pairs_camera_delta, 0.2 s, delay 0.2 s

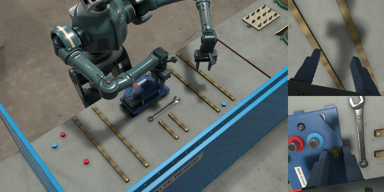R 78 -66 1820, 1 61 79, 69 57 -44, 25. L 316 -148 1874, 1 61 79, -100 2 -1, 52. Base. Camera 2364, 0 -61 -80

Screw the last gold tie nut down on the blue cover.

R: position x=+0 y=+0 z=+0 rotation rx=-0.1 ry=-31.0 rz=-40.8 | L: position x=+0 y=+0 z=+0
